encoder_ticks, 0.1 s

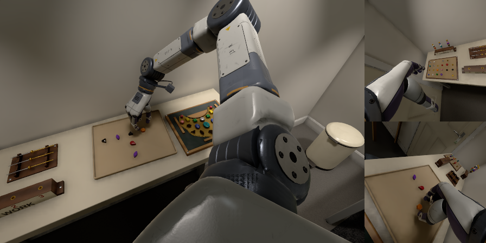R joints -57 119 18 86 -19 52 75, 481 -405 46, 0 0 -100, 17 99 0, 22, tips 15 21 124, 15 72 125, 6 44 74, -10 40 66, -21 39 59. L joints 98 52 -62 100 74 -97 43, 568 262 377, 0 0 -100, -100 0 0, 96, tips 15 12 123, 21 -106 124, 4 -106 125, -13 -107 122, -28 -104 102. Torso joints 695. Head -59 46. Camera 91 -69 567, 36 -60 -72, -86 -51 0
1403,3400,2258,3021,1834,2636,2905,22,15,21,124,15,72,125,6,44,74,-10,40,66,-21,39,59,3167,2637,1340,3191,2887,939,2541,96,15,12,123,21,-106,124,4,-106,125,-13,-107,122,-28,-104,102,695,1377,2571

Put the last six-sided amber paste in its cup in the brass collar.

1390,3405,2266,3018,1840,2631,2899,22,15,22,124,15,72,126,6,44,74,-10,41,67,-21,39,59,3167,2638,1341,3192,2887,939,2542,96,15,12,123,21,-106,124,4,-106,125,-13,-107,122,-28,-104,102,695,1378,2571
